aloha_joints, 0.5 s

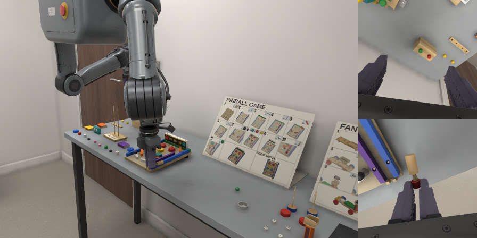R joints -28 35 -38 119 -10 -73 -107, 155 -165 59, 6 0 -100, -23 -97 -1, 13. L joints -3 4 3 120 4 -104 19, 434 302 252, 22 7 -97, -44 90 -3, 94. Torso joints 615. Base. Camera -486 -938 536, 68 67 -28, 71 -71 3
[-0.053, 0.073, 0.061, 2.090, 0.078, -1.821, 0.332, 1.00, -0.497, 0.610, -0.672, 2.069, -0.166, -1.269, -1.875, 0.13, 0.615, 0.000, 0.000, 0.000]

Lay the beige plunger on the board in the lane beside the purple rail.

[-0.051, 0.072, 0.062, 2.089, 0.078, -1.821, 0.330, 1.00, -0.291, 0.620, -0.944, 1.999, -0.121, -1.292, -1.939, 0.00, 0.615, 0.000, 0.000, 0.000]
